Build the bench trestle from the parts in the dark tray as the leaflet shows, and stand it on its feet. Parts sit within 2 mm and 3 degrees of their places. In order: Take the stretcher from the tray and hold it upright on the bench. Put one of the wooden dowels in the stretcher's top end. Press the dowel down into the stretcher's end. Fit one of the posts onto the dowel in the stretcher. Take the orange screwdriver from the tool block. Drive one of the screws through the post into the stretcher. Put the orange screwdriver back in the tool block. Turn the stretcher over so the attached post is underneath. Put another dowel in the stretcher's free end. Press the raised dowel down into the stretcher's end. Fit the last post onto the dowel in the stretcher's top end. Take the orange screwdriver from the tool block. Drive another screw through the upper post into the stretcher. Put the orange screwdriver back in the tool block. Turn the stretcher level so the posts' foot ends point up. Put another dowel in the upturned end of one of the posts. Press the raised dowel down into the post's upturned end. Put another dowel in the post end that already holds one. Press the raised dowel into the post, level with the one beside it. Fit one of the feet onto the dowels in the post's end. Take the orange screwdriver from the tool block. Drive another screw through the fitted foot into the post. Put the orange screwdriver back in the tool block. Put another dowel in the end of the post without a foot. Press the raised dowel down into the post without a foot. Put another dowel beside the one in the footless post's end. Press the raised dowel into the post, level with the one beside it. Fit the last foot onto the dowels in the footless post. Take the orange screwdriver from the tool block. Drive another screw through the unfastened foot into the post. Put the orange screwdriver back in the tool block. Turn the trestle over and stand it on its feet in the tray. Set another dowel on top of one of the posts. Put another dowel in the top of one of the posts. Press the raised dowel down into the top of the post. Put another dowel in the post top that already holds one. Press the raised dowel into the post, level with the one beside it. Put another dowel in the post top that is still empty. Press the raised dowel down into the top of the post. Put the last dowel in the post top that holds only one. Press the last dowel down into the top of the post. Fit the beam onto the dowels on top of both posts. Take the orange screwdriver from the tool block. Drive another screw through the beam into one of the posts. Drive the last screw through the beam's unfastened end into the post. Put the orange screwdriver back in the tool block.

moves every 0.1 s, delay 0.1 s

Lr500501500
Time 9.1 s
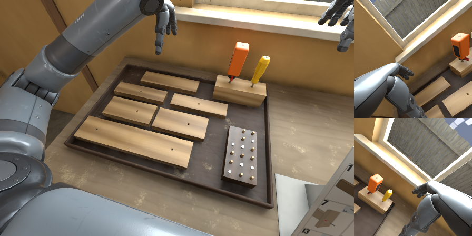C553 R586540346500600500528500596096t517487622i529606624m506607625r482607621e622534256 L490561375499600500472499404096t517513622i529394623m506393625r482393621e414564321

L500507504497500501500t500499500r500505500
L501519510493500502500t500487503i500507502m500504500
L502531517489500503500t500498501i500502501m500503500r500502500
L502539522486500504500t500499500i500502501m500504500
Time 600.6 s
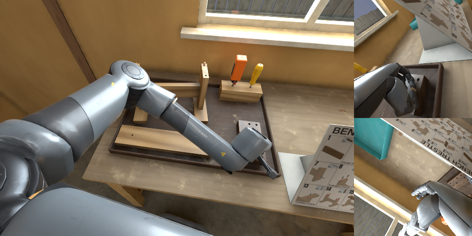C553 R642553341526500597500600500090t517493624i528599625m506600624r483601621e620522207 L570642317500600500420500440000t517465607i525445609m506456574r487460566e469563328

Lt501494498i500505498m500500497r500500497
Lm500500497r500500497
Lm500500497
Lm500500497r500500497
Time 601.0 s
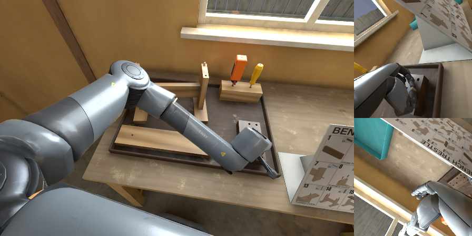C553 R642553341526500597500600500090t517493624i528599625m506600624r483601621e620522208 L570642317500600500420500440000t517464607i525446608m506456570r487460562e469563328

Lm500500497
L500499500
L500496500i499505497m500500497r500499498
L500493500
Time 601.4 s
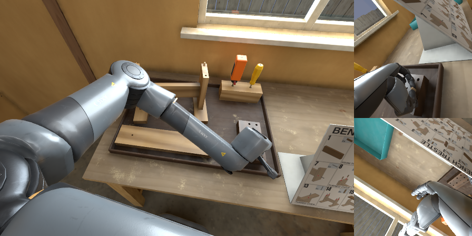C553 R642553341526500597500600500090t517493624i528599625m506600624r483601621e620522207 L570642317500600500420500440000t517464607i525446609m506456566r487460559e469563328

L499490500e499490503
L499486500m500499499r500499499
L500483500
L500481499
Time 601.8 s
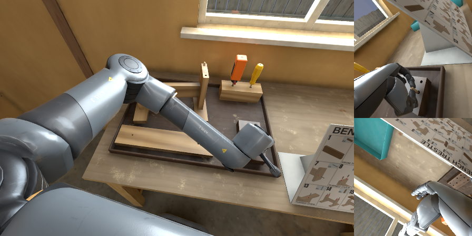C553 R642553341526500597500600500090t517493624i528599625m506600624r483601621e620522207 L570638318500600500420500440000t517464607i525446608m506456564r487458558e468560329

L500480500
L496478505
L489476515
L482471525500500499500e474475508
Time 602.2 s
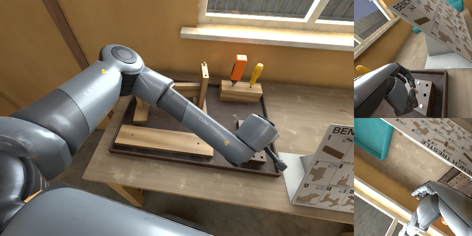C553 R642553341526500597500600500090t517493624i528599625m506600624r483601621e620522208 L569628319500600500420500440000t517464607i525446608m506455564r487458557e466555331

L476466533
L474461537
L474460537500500499500
L474460536
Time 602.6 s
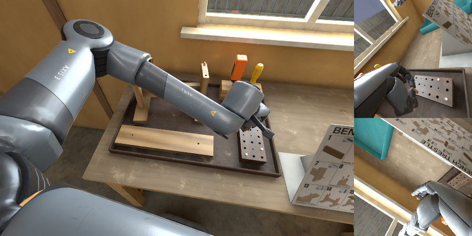C553 R642552341526500597500600500090t517493624i528599625m506600624r483601621e620522207 L559613333501600500420501440000t517464607i525446608m506455564r487458557e454544333

L474460537501500500500e467470496
L474460538501500500500e470469493
L473462538e470473491
L470468541501500499500e473482491
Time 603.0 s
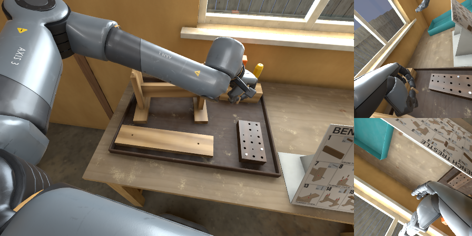C553 R642553341526500597500600500090t517493624i528599625m506600624r483601621e620521207 L548596350503600501420503440000t517464607i525446608m506455564r487458557e439532332

L468477544e474488491
L466491548e477494492
L466504549500500499500
L471510541
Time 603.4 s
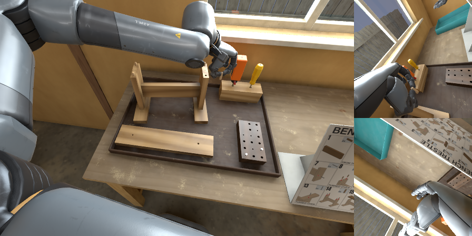C553 R642553341526500597500600500090t517493624i528599625m506600624r483601621e620522208 L536588367504600502420504440000t517464607i525446608m506455564r487458557e428526328

L479509530501500500500
L488506517
L495503508
L498501503
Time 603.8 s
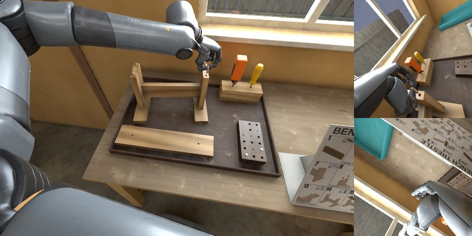C553 R642553341526500597500600500090t517493624i528599625m506600624r483601621e620522207 L526592380505600503420505441000t517464607i525446608m506455564r487458557e424529327

hold
hold
hold
L500502500498500500500
L500504499496500501500
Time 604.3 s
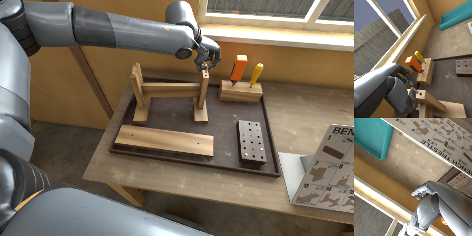C553 R642553341526500597500600500090t517493624i528599625m506600624r483601621e620522207 L526592381504600503420505441000t517464607i525446608m506455564r487458557e424529327

L500505499
L500505500499500500500
L500504500
L499503500
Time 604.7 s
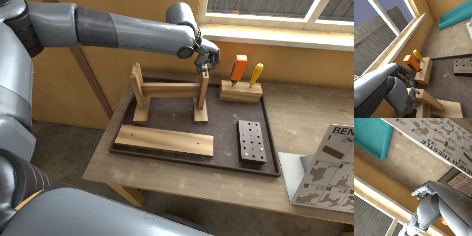C553 R642553341526500597500600500090t517493624i528599625m506600624r483601621e620522207 L525594381504600499420502440000t517464607i525446608m506455564r487458557e425529328

L500503500
L500504500
L500504500
L500504499
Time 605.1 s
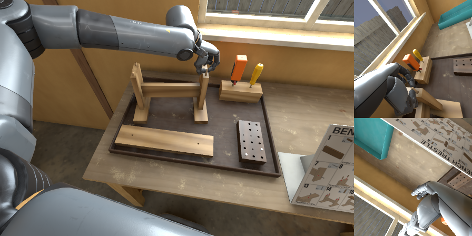C553 R642553341526500597500600500090t517493624i528599625m506600624r483601621e620522208 L525596381504600499420503440000t517464607i525446608m506455564r487458557e425530328

L500504500
L500504500
hold
hold
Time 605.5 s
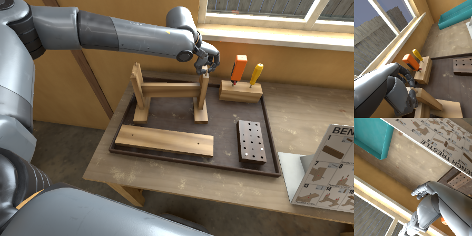C553 R642553341526500597500600500090t517493624i528599625m506600624r483601621e620522208 L526596381504600499420503440000t517464607i525446608m506455564r487458557e425531328

hold
L500500501
hold
hold
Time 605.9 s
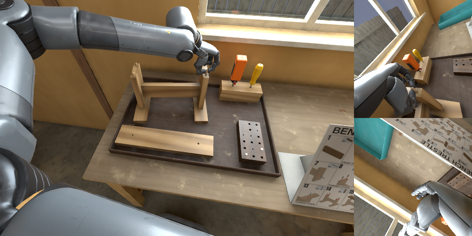C553 R642553341526500597500600500090t517493624i528599625m506600624r483601621e620522208 L526596381504600499420503440000t517464607i525446608m506455564r487458557e425531328

hold
hold
hold
L500500500
hold
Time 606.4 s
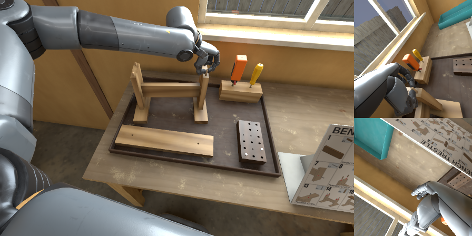C553 R642553341526500597500600500090t517493624i528599625m506600624r483601621e620522208 L526596381504600499420503440000t517464607i525446608m506455564r487458557e425531328

Lt502496498i500504498
Lt500499500i500501500
Lt500501500i500499500
Lt500502500i500498500
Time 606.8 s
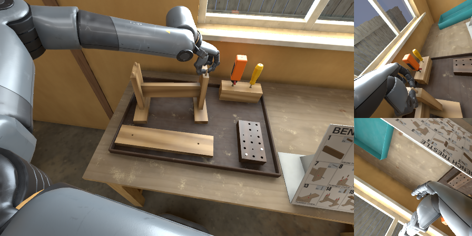C553 R642553341526500597500600500090t517493624i528599625m506600624r483601621e620522208 L526596381504600499420503440000t517464607i525446608m506455564r487458557e425530328

Lt500502500i500498500
Lt500503500i500497500
Lt500506500i501493500m500501502r500501502
Li501493500m500500506r500501505
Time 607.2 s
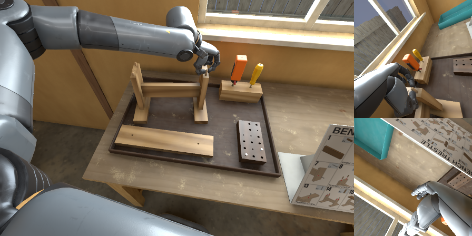C553 R642553341526500597500600500090t517493624i528599625m506600624r483601621e620522207 L526596381504600499420503440001t517467607i525443609m506455564r487458557e425531328

Lt500503500m500500506r500502506
Lm500500506r500501506
L500499500m500500505r500501504
L499493500m500501504r500500503
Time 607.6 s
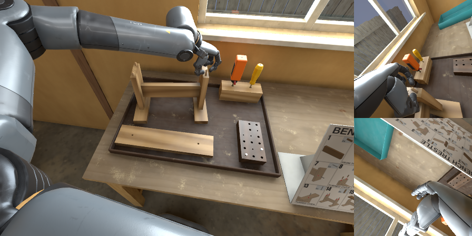C553 R642553341526500597500600500090t517493624i528599625m506600624r483601621e620522208 L526596381504600499420503440009t517472607i525436609m506455569r487460563e425531328

L498488499500500499500
L493490497m500500502
L488495496m500500501
L489498497
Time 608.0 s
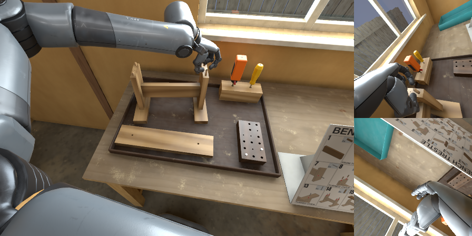C553 R642553341526500597500600500090t517493624i528599625m506600624r483601621e620522207 L524593380505600499420503440009t517472607i525436609m506456574r487460566e423529327

L493501498
L497503499
L499505500
L500507500
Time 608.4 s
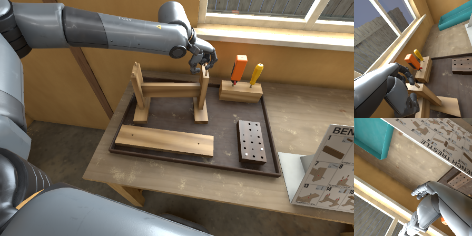C553 R642553341526500597500600500090t517493624i528599625m506600624r483601621e620522207 L521593379505600499420503441009t517472607i525436608m506456575r487460566e420529326

L499511500i500499501
L499514499
L498516499i500498503
L498518499
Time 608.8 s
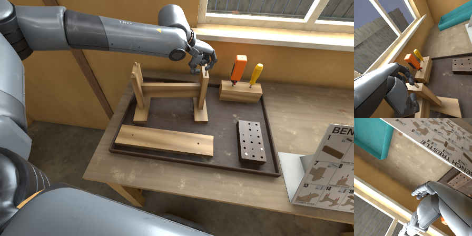C553 R642553341526500597500600500090t517493624i528599625m506600624r483601621e620522208 L521594380506600500420505440008t517472607i525437606m506456575r487460566e420530326

L498520499i500497504
L498523499i500497505
L498525499i500496506
Li500495507
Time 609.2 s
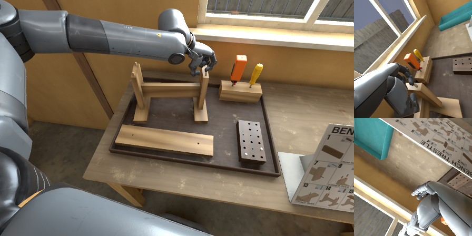C553 R642553341526500597500600500090t517493624i528599625m506600624r483601621e620522208 L522596380507600501420506441008t517472607i525438605m506456575r487460566e420532327

Li500494508
Li500493508
Li500493509
Li501492509
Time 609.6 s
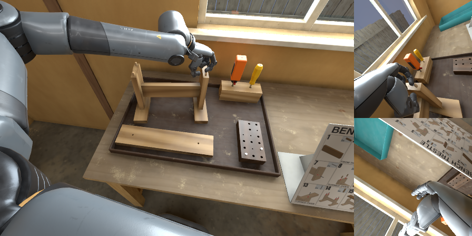C553 R642553341526500597500600500090t517493624i528599625m506600624r483601621e620522209 L522597380508600501420507440007t517472607i525439605m506456575r487460566e420532327

Li501491510
L497520499i501490510
L497510499
L498500499i501490508e501492499
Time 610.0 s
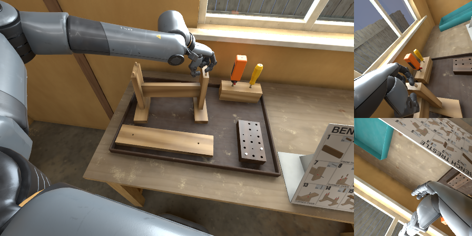C553 R642552341526500597500600500090t517493624i528599625m506600624r483601621e620522209 L522596380508600501420507441008t517472607i525438608m506456575r487460566e420532327

L499493500
L501486501
L501480501i500499499
L500478499i500506495
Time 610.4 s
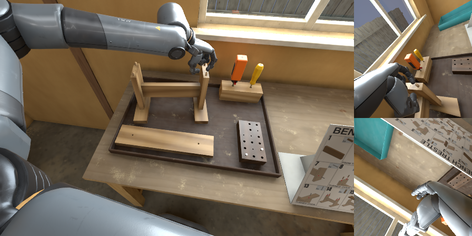C553 R642553341526500597500600500090t517493624i528599625m506600624r483601621e620522207 L521592379505600499420504440012t517472607i526429616m506456575r487460566e420529325

L500486499i500507494
hold
hold
hold
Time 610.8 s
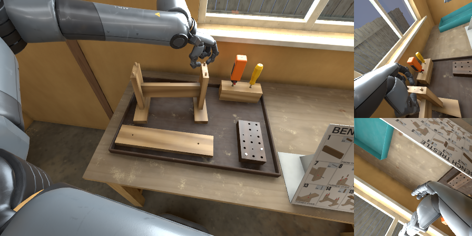C553 R642552341526500597500600500090t517493624i528599625m506600624r483601621e620522208 L521586379505600499420503440009t517472607i526435610m506456575r487460566e420527325

hold
hold
B495500500
B482500500
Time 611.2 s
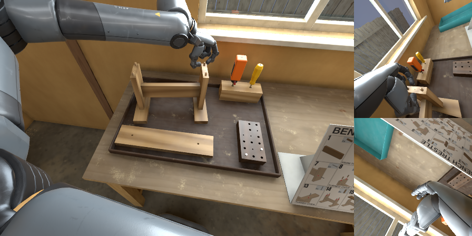C553 R642553341526500597500600500090t517493624i528599625m506600624r483601621e620522207 L521587379505600499420503440009t517472607i526436609m506456575r487460566e420527325

L499499498 B467500500
B456500500
B453500500
B458500500
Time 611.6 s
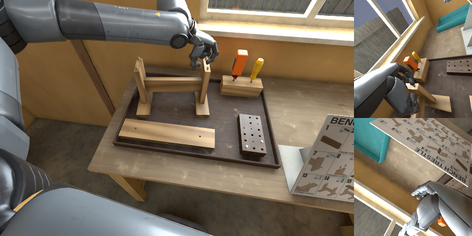C553 R641554341526501597500600499090t517493624i528599625m506600624r483601621e619521203 L521588379504600498420502440009t517472607i526436609m506456575r487460566e418526320

B471500500
hold
hold
hold
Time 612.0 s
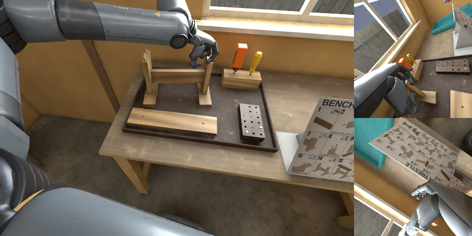C553 R642552341526499597500600501090t517493624i528599625m506600624r483601621e621522210 L521586380505600500420504440009t517472607i526436609m506456575r487460566e420527327

hold
hold
hold
hold
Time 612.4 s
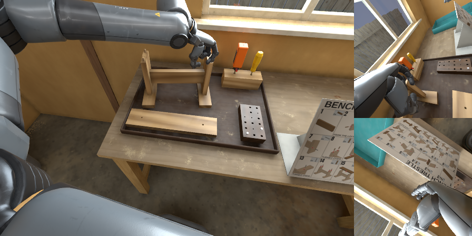C553 R642553341526500597500600500090t517493624i528599625m506600624r483601621e620522207 L521587379505600499420503440009t517472607i526436609m506456575r487460566e420527325

hold
hold
hold
Lt501500501
